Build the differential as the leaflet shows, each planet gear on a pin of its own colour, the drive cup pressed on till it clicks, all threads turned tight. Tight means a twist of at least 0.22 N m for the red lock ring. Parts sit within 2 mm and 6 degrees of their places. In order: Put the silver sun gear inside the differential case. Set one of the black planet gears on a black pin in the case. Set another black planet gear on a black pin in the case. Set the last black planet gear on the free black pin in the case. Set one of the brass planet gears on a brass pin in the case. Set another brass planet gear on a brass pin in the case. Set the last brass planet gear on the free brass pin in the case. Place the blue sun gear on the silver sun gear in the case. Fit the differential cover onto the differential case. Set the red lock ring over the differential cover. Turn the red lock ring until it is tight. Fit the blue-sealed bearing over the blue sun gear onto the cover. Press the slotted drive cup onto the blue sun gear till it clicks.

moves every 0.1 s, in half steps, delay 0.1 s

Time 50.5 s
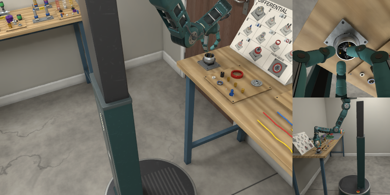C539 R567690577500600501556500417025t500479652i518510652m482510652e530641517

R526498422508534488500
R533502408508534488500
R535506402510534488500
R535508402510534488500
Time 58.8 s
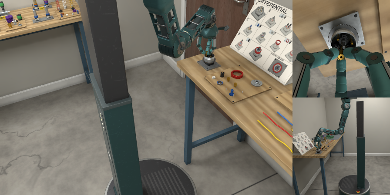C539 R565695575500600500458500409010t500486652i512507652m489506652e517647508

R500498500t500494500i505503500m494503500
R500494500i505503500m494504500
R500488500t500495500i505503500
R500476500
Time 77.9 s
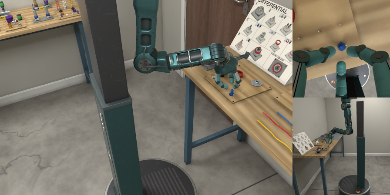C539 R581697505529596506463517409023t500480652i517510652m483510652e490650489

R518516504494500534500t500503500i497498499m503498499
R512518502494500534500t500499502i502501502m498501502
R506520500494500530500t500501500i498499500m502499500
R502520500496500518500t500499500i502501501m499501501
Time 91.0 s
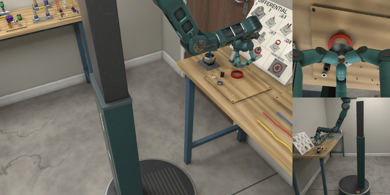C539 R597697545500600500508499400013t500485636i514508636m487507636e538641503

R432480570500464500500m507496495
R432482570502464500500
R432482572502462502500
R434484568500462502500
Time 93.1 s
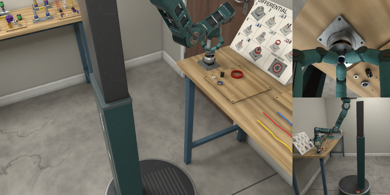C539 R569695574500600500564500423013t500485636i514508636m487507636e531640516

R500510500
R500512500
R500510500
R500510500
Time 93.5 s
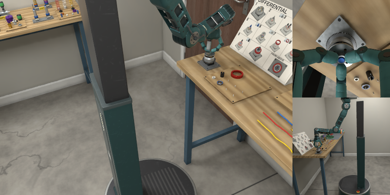C539 R569697574500600500564500423013t500485636i514508636m487507636e531640516

R500510500
hold
R500502500
hold
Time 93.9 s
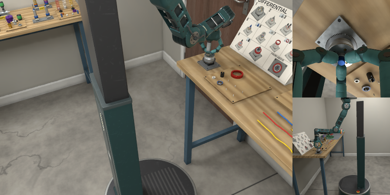C539 R569699574500600500564500423013t500485636i514508636m487507636e531640516

hold
R500500500t500502499i496497498m504498498
Rt500500499i499500500m501500500
R500498500t500499500i501500500m499501500
Rt500498500i502501500m498501500
Rt500497500i503502500m497502500
Rt500493500i506504500m494504500
R500492500t500491500i507504500m493504500
R500482500
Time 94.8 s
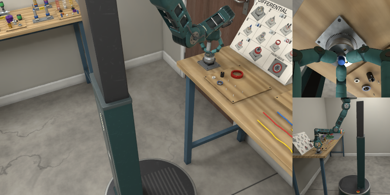C539 R568699574500600500564500423020t500482636i516509636m484509636e531640516

R500468500m496502500
R500460500
R500472500
R500488500
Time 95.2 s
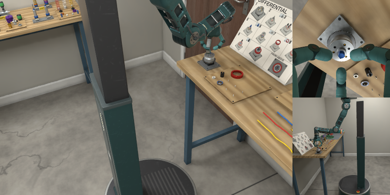C539 R568693574500600500564500423033t500475636i522513636m479512636e531640516

hold
hold
Rt500500501
Rt500494506i506503506m494503506
Rt500479514i522512515m479512515
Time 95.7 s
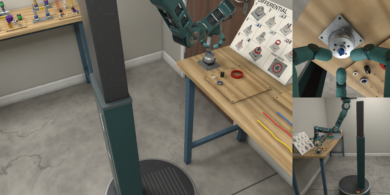C539 R568691574500600500564500423034t500474636i522513636m478513636e531640516

Rt500458516i535520517m465520517
Rt500453511i541524511m459524511
Rt500463503
Rt500479498i520511498m480511498
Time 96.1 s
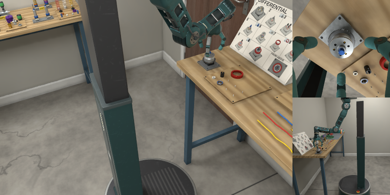C539 R568691574500600500564500423108t500437654i553531654m447531654e531640516

Rt500491498
hold
hold
R510490488504500492500t500505501i498499500m502499500
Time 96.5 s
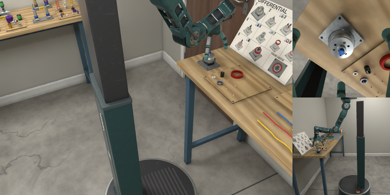C539 R568691574500600500564500423148t500416652i572542653m428542653e531640516

R520480474508498484500t500515500i493496500m507496500
R536482452510498480500t500513500i490494500m510494500
R548492436510498482500t500509500i490494500m510494500
R556504428510498482500t500505500i491495500m509495500
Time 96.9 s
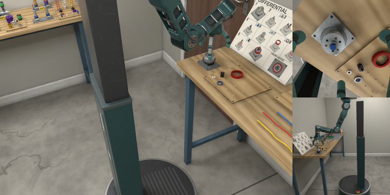C539 R573688569509599505565498424133t500428653i566538653m434538653e529643512

R558512428510498482500t500504500i491495500m510494500
R558520428508500482500t500504500i490495500m510494500
R556524430508500482500t500505500i491495500m510495500
R550530436508498480500t500507500i490495500m510494500
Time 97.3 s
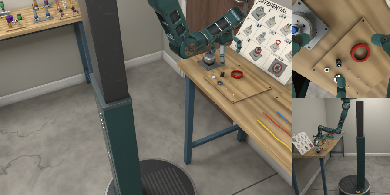C539 R585690554521597512565496424112t500433653i555532653m446531653e527645503

R540536446508498480500t500508500i490494500m510494500
R528538462510498480500t500508500i490494500m509495500
R516536476508500482500t500508500i496498500m504498500
R508522490504500488500t500508500i496498500m503498500
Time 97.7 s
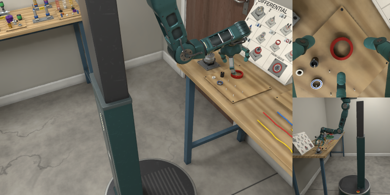C539 R594697543534592520565492425089t500442653i544525653m457525653e524647497

Rt500508500
Rt500499499i497498499m503498499
Rt500503500i492496499m507496499
R500500500500500502500t500504500i497498500m503498500
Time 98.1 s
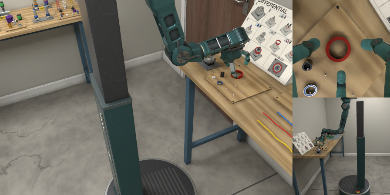C539 R596700542539590521565490424079t500450653i540523653m460523653e522648496

R504502502494500512500t500505500
R510504506488500522500t500505500
R514506508486500526500t500502500i498499500m503499500
R512512508486500528500t500505499i493496498m507496498
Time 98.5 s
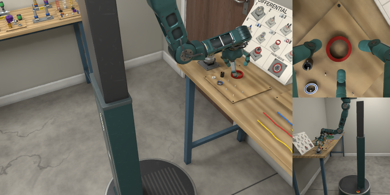C539 R596701542532593518566492425071t500454653i537521653m463521653e527646498

R510512506484500528500t500501500i499499500m501499500
R508512506484500528500t500502500i502501500m498501500
R506514504484500528500
R504514502486500526500
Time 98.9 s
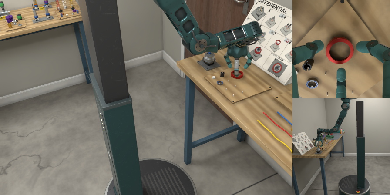C539 R598703543512599507567497425065t500457652i534520652m466520652e541639503

R502516500492500516500
R500520500
R498520498
R498514500
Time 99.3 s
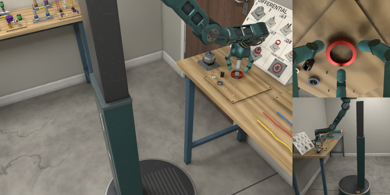C539 R598707544500600500567500426068t500458652i537521652m464521652e550633507

hold
R500502500
hold
hold
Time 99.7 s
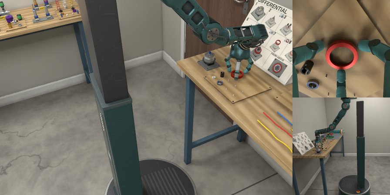C539 R598709544500600500567500426068t500458652i537521652m464521652e551632508

Rt500503500i498499500m502499500
Rt500505500i496498500m504498500
Rt500505500
Rt500505500i496498500m504498500
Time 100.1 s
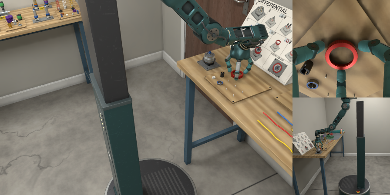C539 R598709543500600500567500426065t500460653i536521652m465520652e550632508

Rt500505500i496498500m504498500
Rt500505500i496498500m504498500
Rt500501500i499500500m499500500
Rt500503499i496498499m504498499
Rt500507498i492495498m509495498
Rt500510497i488493496m512493496
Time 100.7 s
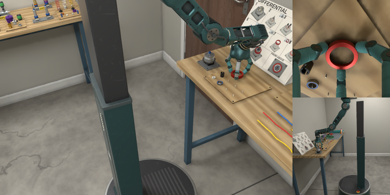C539 R598709543500600500567500426055t500465652i531518652m469518652e550632507

hold
R500494500
R500486500
R500476500
R498470504500498500500
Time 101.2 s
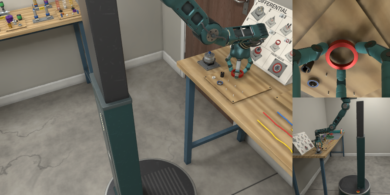C539 R598707543500600500567500426054t500466652i531518652m469518652e550633507

R484464516500492500500
R468458534500486500500
R450452554498482500500
R436450568498480500500
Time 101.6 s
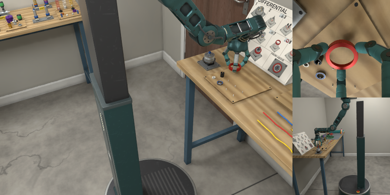C539 R593699548500600500572500430054t500466652i531518652m469518652e547635508

R428452576500480502500
R426458578500482502500
R428466576500482502500
R434480570500482500500
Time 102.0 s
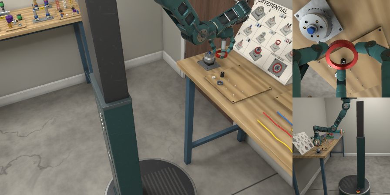C539 R578690564500600500581499441054t500466652i531518652m469518652e540637515

R450498554502482500500
R466514536502482502500
R482514518500488502500
hold
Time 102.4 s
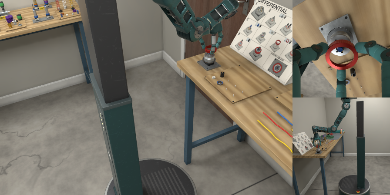C539 R569690574500600500588500452054t500466652i531518652m469518652e536637520

R502500500
hold
hold
R500506500
